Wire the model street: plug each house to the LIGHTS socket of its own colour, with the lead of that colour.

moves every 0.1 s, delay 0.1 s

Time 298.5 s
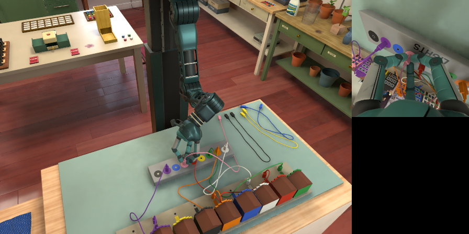C544 R509700395487590458596523519015t500482652i511507651m486508651e516682479

Rt500499501i504502501m497502501
R500498500m500500501
Rt500501500m501500500
hold
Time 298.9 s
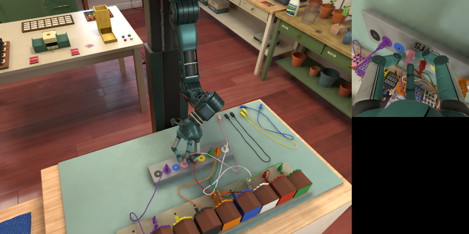C544 R509699395487590458596523519025t500479653i518511652m482511653e516682478

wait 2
R500495502500501500500
R501488504499501499500
R502478504
R502472504501499500500
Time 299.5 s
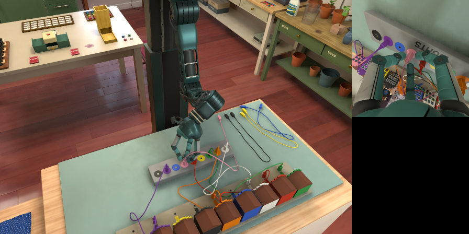C544 R509696396487590458596522518025t500480653i518511652m482510653e517682478

R502470504502499501500
R501474504502500500500
R501485502501500500500
R500497501499500500500
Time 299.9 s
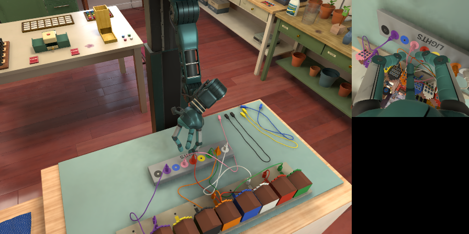C544 R510685398487590459596522519025t500480653i518511652m482510653e519679473

R500503501
hold
hold
hold
